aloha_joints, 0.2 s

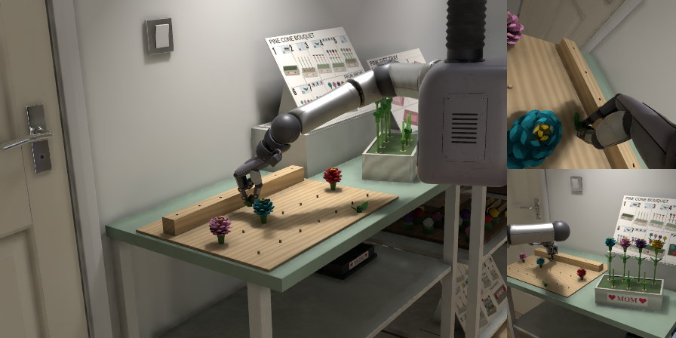R joints 86 62 75 106 -132 -51 63, 539 -207 806, 0 -1 -100, 100 -2 0, 2, tips 13 27 105, 14 45 106, 5 37 54, -8 34 48. Torso joints 718. Base. Camera 40 1216 1311, 31 -91 -27, -95 -31 -5
[1.500, 1.083, 1.312, 1.850, -2.300, -0.893, 1.104, 0.02, 0.013, 0.027, 0.105, 0.014, 0.045, 0.106, 0.005, 0.037, 0.054, -0.008, 0.034, 0.048, 0.718, 0.000, 0.000, 0.000]

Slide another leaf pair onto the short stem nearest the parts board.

[1.615, 1.239, 1.329, 1.964, -2.173, -0.956, 0.976, 0.00, 0.014, 0.032, 0.103, 0.015, 0.039, 0.104, 0.005, 0.037, 0.055, -0.008, 0.035, 0.049, 0.718, 0.000, 0.000, 0.000]
